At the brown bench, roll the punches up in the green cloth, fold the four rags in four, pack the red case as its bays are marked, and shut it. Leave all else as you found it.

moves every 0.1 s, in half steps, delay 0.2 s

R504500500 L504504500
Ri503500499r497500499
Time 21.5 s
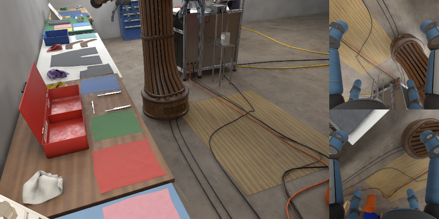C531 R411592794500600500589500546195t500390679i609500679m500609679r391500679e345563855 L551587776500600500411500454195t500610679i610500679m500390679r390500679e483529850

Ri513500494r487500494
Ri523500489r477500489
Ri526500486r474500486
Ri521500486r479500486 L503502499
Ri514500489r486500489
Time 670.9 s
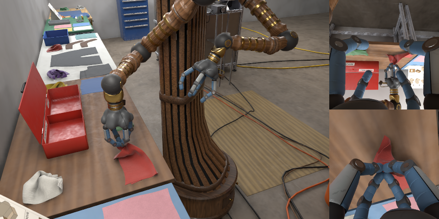C531 R446666464500600499562500422006t500485676i511497674m499511674r487501674e466596567 L530636522448582476582541460099t500560679i560500679m500441679r441500679e661591581

R511500528500528500500
R509500527502528501500
R509498527502526501500
R511500528501526498500e521508518
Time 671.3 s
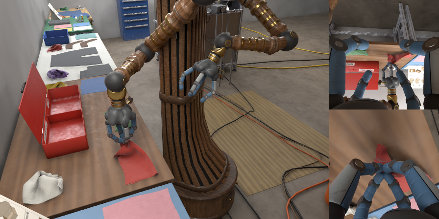C531 R449666470500600499545500411006t500485676i511497674m499511674r487501674e471599572 L530636522448582476582541460099t500560679i560500679m500441679r441500679e661591581

R510502525501526498500e507494522
R509504521500522500500e490480520
R509506516500520500500e482474519
R510508514500520500500e481472516
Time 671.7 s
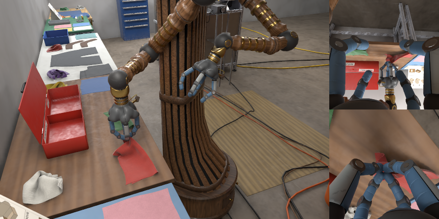C531 R451666475500600500526500403006t500485676i511497674m499511674r487501674e475600577 L530636522448582476582541460099t500560679i560500679m500441679r440500679e661591581

R510508514500518500500e479472516
R510508514500518500500e480472514
R510508514501518498500e482474513
R510508514499518497500e482472513
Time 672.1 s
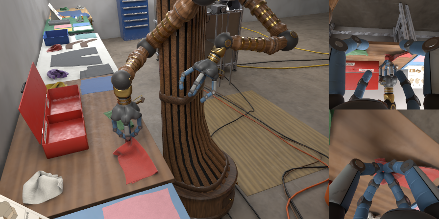C531 R453668478499600500511500401006t500485676i511497674m499511674r488501674e471594581 L530636522448582476582541460099t500560679i560500679m500441679r440500679e661591581

R510508514498518499500e482470513
R510506514500520500500e481470512
R510506514500520500500e480470508
R510508514500518500500e482472508
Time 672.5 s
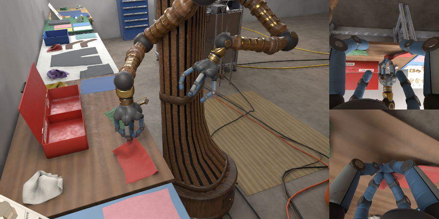C531 R455670481500600500497500400006t500485676i511497674m499511674r488501674e467588584 L530636522448582476582541460099t500560679i560500679m500441679r440500679e661591581

R510508514500516500500e485474507
R511510511498514499500e488482504
R508508507498512499500e491488501
R509508505501512498500e492492499
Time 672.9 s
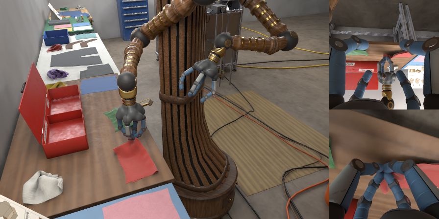C531 R457672484499600500483500401006t500485676i511497674m499511674r488501674e464582586 L530636522448582476582541460099t500560679i560500679m500441679r440500679e661591581

R509508505500512500500e493492497
R510510508500512500500e494492500
R510508508500510500500e497494501
R509508505500510500500e504504501
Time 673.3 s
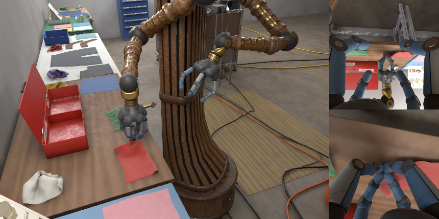C531 R459675485500600500474500404006t500485676i511497674m499511674r488501674e462579586 L530636522448582476582541460099t500560679i560500679m500441679r440500679e661592581

R509508505500512500500e506508502
R511510506500512500500e502502501
R509510505498510499500e496494500
R508508507498510499500e492490499
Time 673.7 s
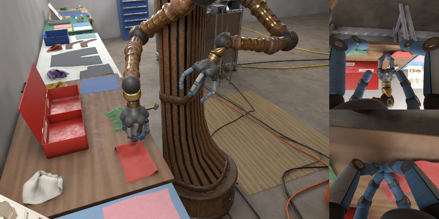C531 R461677486500600500465500406006t500485676i511497674m499511674r488501674e462580586 L530636522448582476582541460099t500560679i560500679m500441679r441500679e661592581

R506506507500510500500e494494498
R505502504e497498497
hold
hold
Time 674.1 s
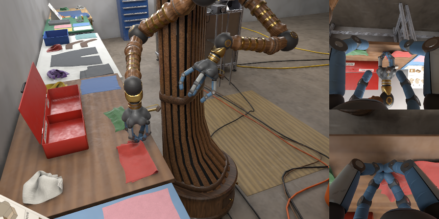C531 R462679487500600500458500409006t500485676i511497674m499511674r488501674e461578587 L530636522448582476582541460099t500560679i560500679m500441679r440500679e661592581

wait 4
R501500503
hold
hold
hold
R501500503t500506497i492503496m501492496r508499496
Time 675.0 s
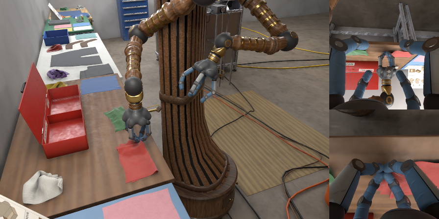C531 R463679487500600500458500409006t500485676i511497674m499511674r488501674e461578587 L530636522448582476582541460099t500560679i560500679m500441679r440500679e661592581

Rt500502499i498503499m501498499r502499499
Rt500495502i508503503m501508503r493499503
Rt500492503i511502504m501511504r490499504
Rt500492503i511502504m501511504r490499504
Rt500496501i506500502m501506502r495500502
Rt500497500i504500501m500505501r496500501
